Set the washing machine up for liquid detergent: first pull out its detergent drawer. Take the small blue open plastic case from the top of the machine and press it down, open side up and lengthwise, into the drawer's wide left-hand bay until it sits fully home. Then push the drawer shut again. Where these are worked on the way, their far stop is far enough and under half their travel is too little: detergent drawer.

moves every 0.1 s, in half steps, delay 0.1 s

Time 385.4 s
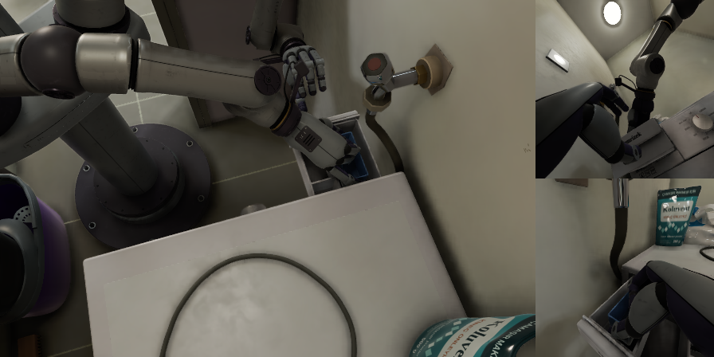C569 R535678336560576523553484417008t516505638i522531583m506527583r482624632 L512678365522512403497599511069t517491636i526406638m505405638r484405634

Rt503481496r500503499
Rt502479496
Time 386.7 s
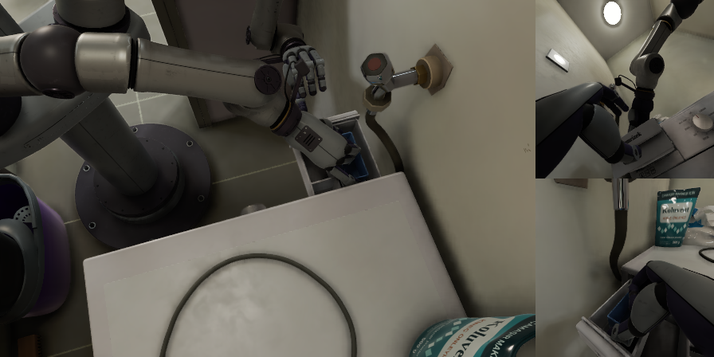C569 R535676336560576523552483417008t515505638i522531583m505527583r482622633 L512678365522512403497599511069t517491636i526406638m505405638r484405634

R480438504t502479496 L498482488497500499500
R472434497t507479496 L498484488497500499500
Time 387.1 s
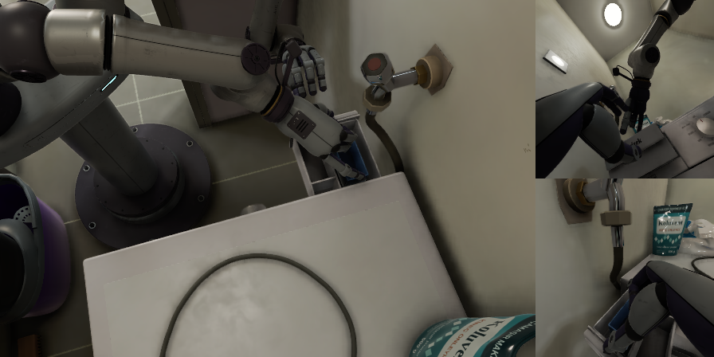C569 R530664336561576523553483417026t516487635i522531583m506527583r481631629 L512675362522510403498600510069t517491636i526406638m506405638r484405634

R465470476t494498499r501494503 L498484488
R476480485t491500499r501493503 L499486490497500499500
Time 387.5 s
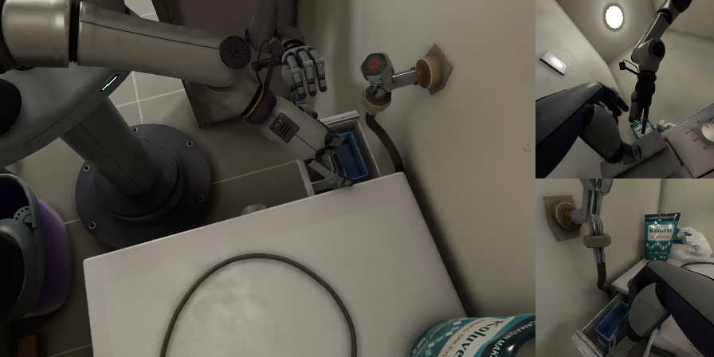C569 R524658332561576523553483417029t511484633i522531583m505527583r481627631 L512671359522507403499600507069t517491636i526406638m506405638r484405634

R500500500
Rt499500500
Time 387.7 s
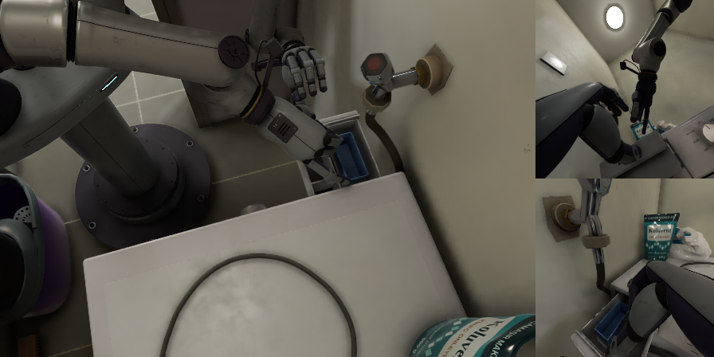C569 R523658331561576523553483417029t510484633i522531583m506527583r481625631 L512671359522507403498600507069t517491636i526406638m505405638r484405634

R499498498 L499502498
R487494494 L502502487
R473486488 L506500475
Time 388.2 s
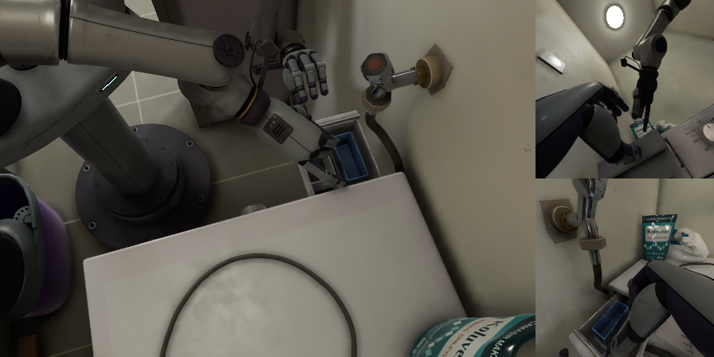C569 R519656330561576523553483417029t509484633i522531583m506527583r482625632 L513671356521507403498600507069t517491636i526406638m505405638r484405634

R426464465 L512500458
R421462463 L514500451
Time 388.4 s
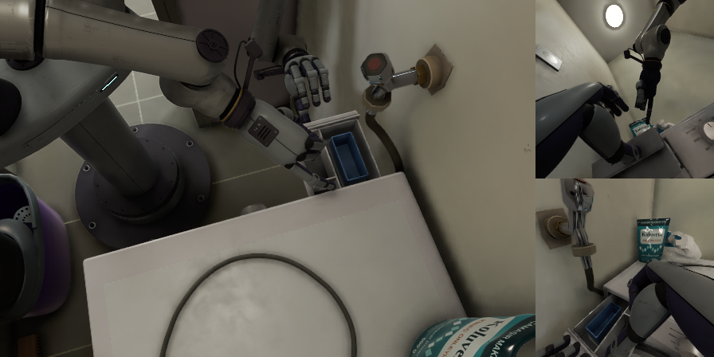C569 R514653327561576523553483417029t509484633i522531583m506527583r482625632 L513671353521507403498600507070t517492636i526406638m506405638r484405634

R423464464 L516500440
R434468471 L519500431497498499500
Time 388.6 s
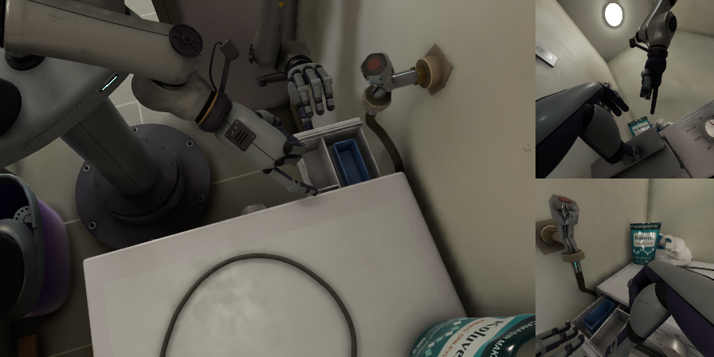C569 R505648323561576523553483417029t509484633i522531583m505527583r482625632 L515671348521507403498600507070t517492636i526406638m506405638r484405634

R453478478 L521500428
R468484485 L521500428t499500501
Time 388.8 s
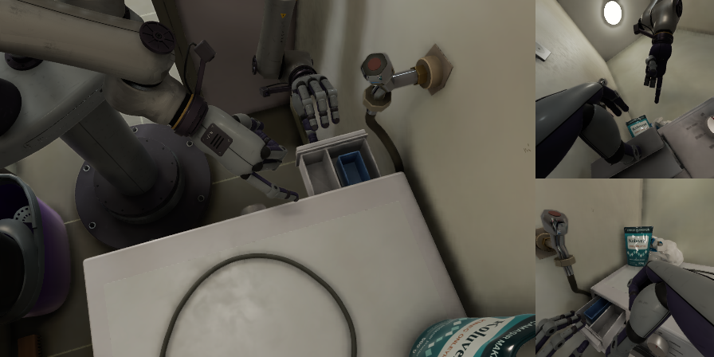C569 R498645320561576523553483417029t509484633i522531583m506527583r482625632 L517671340521506403499600506070t517492636i526406638m505405638r484405634

R485494494 L519500431
R495498497 L518500433
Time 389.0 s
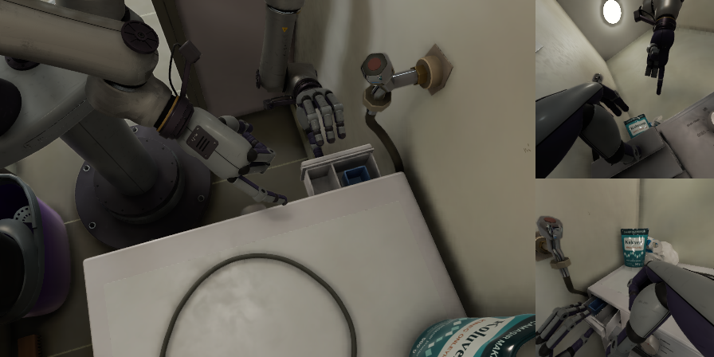C569 R494643318561576523553483417029t509484633i522531583m506527583r482625632 L519671332522506403499600506070t517492637i526406638m505405638r484405634

L515500449498500501500
L511500463
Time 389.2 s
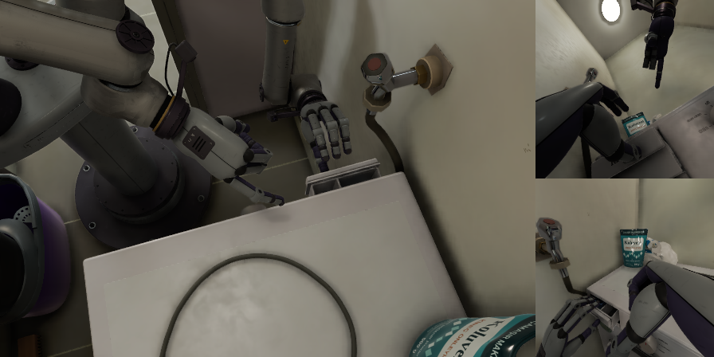C569 R494643318561576523553483417029t509484633i522531583m505527583r482625632 L521671325521506403499600506070t516492637i526406638m505405638r484405634

L508500472
L505500477
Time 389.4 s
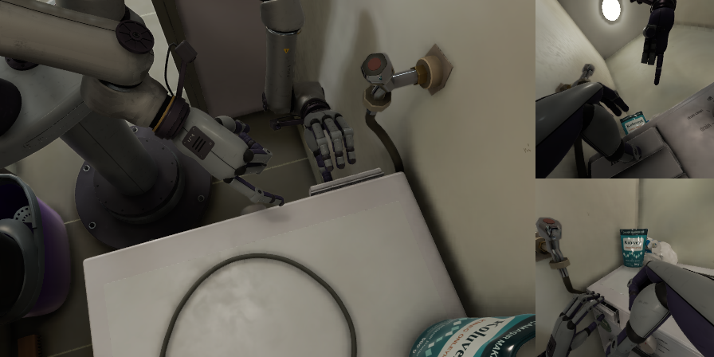C569 R494643318560576523553483417029t509484633i522531583m505527583r482625632 L523671321521505402499600505070t516492637i526406638m506405638r484405634

L505500482
L505500482t501500499
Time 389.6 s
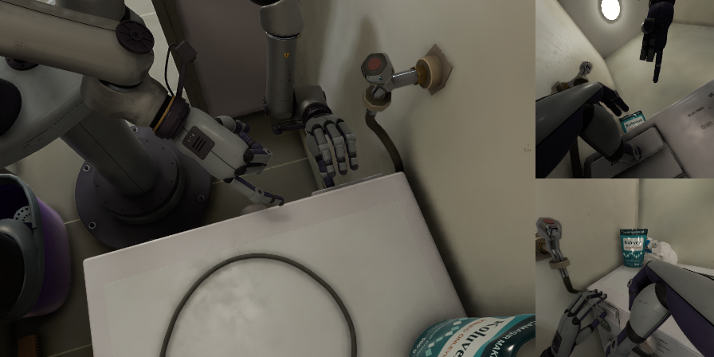C569 R494643318560576523553483417029t509484633i522531583m505527583r482625632 L523671318521505402499600505070t516492637i526406638m506405638r484405634

L504500486
hold
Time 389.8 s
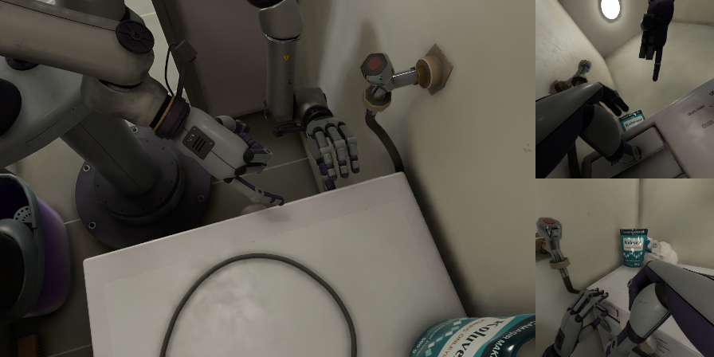C569 R494643318560576523553483417029t509484633i522531583m505527583r482625632 L524671317521506402498600505070t516492637i526406638m506405638r484405634

L501500491
hold
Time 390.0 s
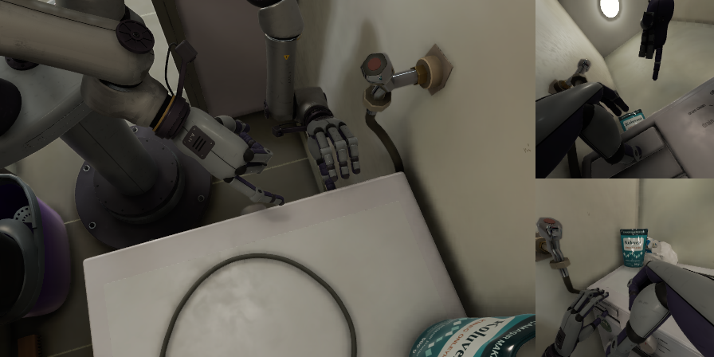C569 R494643318560576523553483417029t509484633i522531583m505527583r482625632 L524671317522507403498600506070t517492636i526406638m505405638r484405634

Lt500499501
hold
L497500499
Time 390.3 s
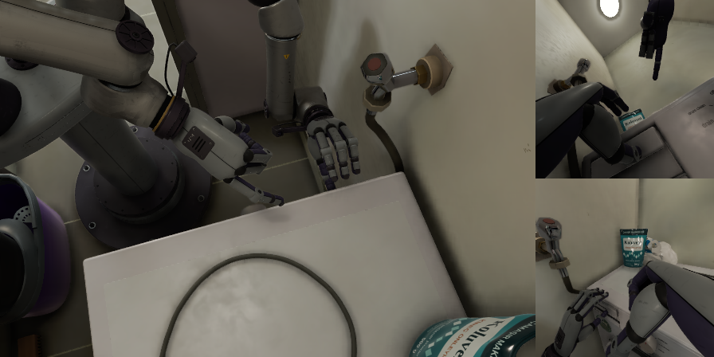C569 R494643318560576523553483417029t509484633i522531583m506527583r482625632 L524671317522507403498600507070t517492636i526406638m505405638r484405634

L492498509
L482496529
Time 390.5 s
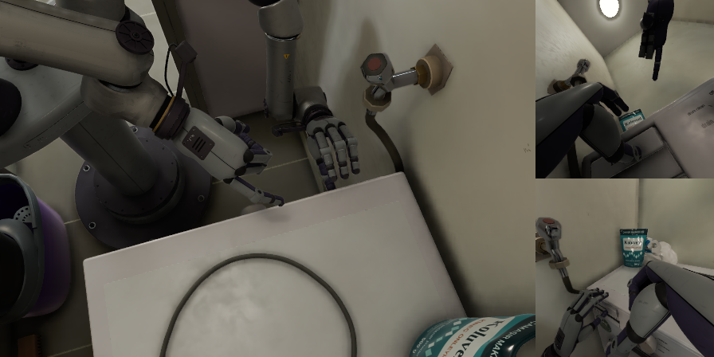C569 R494643318560576523553483417029t509484633i522531583m505527583r482625632 L523671317521507403498600506070t516492637i526406638m506405638r484405634

L472494551
R500500500 L469492561
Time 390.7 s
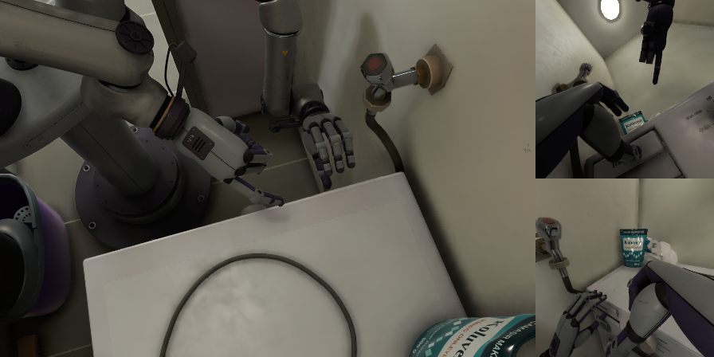C569 R494643318560576523553483417029t509484633i522531583m506527583r482625632 L520670323522506403498600505069t516491637i526406638m506405638r484405634

L468492563
L473492553
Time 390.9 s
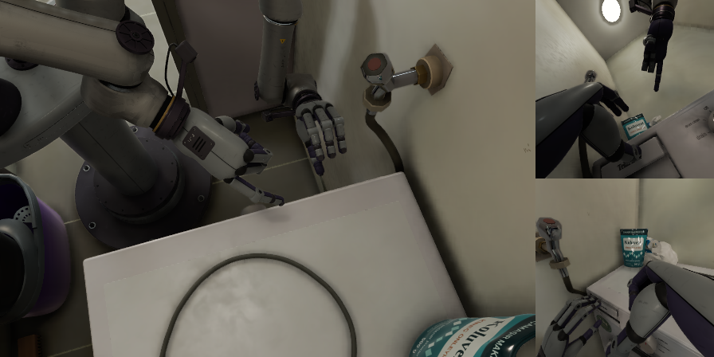C569 R494643318560576523553483417029t509484633i522531583m506527583r482625632 L517670328522506403498600505069t516491637i526406638m505405638r484405634

L481494538
R500500500 L488496521
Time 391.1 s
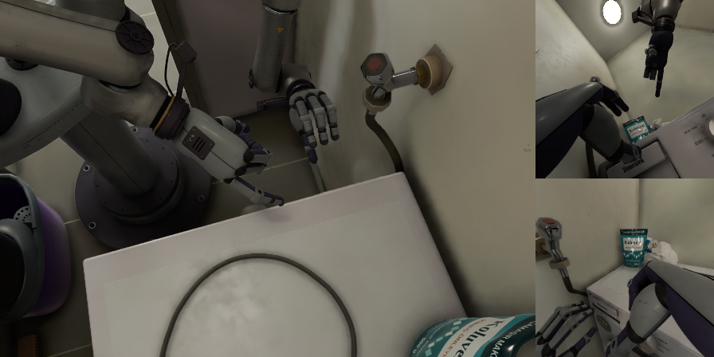C569 R494643318560576523553483417029t509484633i522531583m506527583r482625632 L514669334522505403498600505069t516491637i526406638m505405638r484405634

hold
L499500503
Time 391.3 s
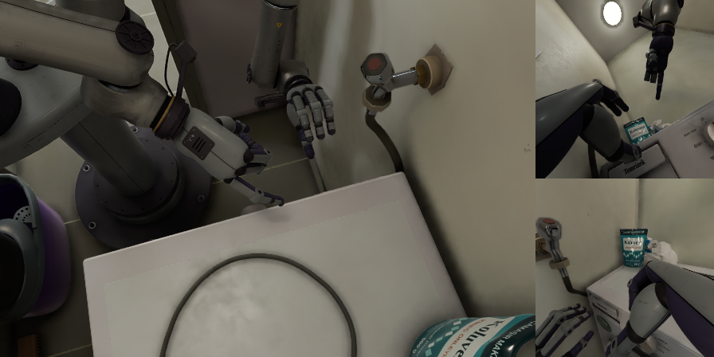C569 R494643318560576523553483417029t509484633i522531583m505527583r482625632 L514669335522505403498600505069t516491637i526406638m506405638r484405634

hold
hold
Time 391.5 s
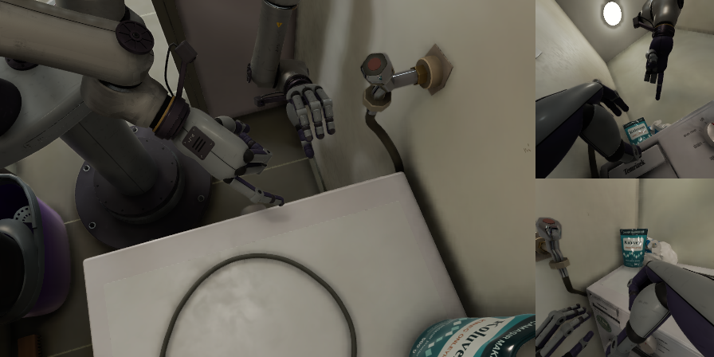C569 R494643318560576523553483417029t509484633i522531583m506527583r482625632 L514669335522505403498600505069t516491637i526406638m506405638r484405634

hold
hold
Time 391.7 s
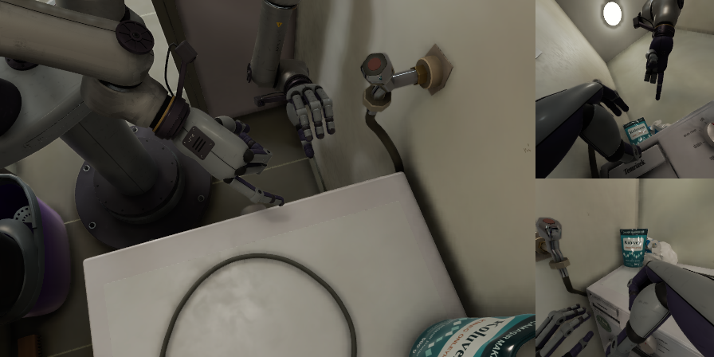C569 R494643318560576523553483417029t509484633i522531583m506527583r482625632 L514669335522505402499600505069t516491637i526406638m505405638r484405634

hold
hold
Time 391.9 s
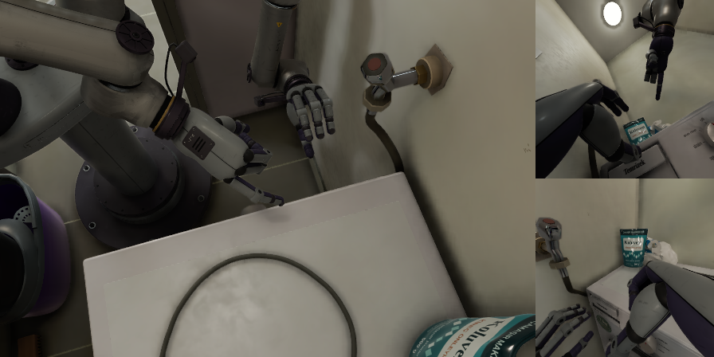C569 R494643318560576523553483417029t509484633i522531583m505527583r482625632 L514669335522505402499600505069t516491637i526406638m506405638r484405634

hold
hold
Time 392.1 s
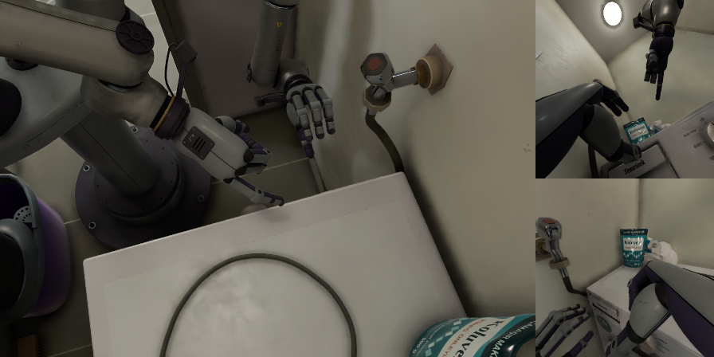C569 R494643318560576523553483417029t509484633i522531583m505527583r482625632 L514669335522505402499600505069t516491637i526406638m505405638r484405634

done
